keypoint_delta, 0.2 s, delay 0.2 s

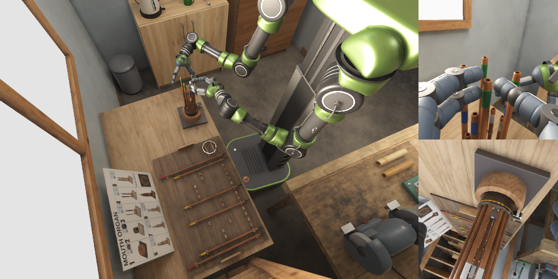R -153 974 871, 1 73 -68, 82 39 43, 126, tips 0 -75 146, 12 74 147, -12 74 147. L -80 811 720, -88 6 46, 47 1 88, 11, tips 0 15 145, 12 -14 146, -12 -14 146. Base. Camera 1911, 0 90 45, 100 0 0

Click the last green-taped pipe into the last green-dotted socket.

Rt500501500i500500500m500500500 L490422513521580496515581484t500504500i500498500m500497500 B500500500
